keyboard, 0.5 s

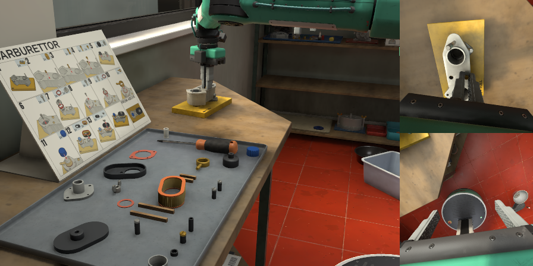R 336 144 1360, 0 100 0, 60 0 80, 110. L 26 321 1330, 0 100 0, 73 0 -68, 8. Base. Camera 404, 0 34 94, 100 -1 0

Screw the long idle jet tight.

L> a1 k1 e59 x8
